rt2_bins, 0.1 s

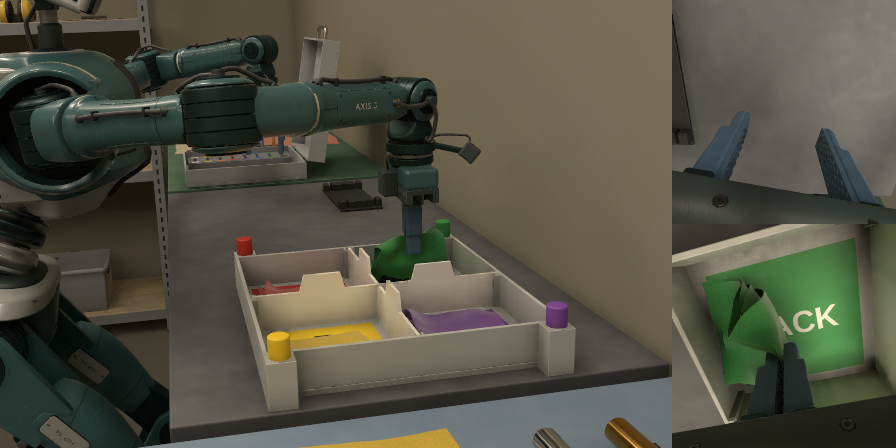R 537 -296 74, 1 1 -100, 1 -100 -1, 3. L 392 349 125, -1 -1 -100, -99 17 1, 60. Base. Camera 232 -1376 401, 17 95 -25, 98 -19 -4

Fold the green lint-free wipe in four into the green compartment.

0 128 123 124 128 128 128 243 128 128 128 128 128 128 117 128 128 128
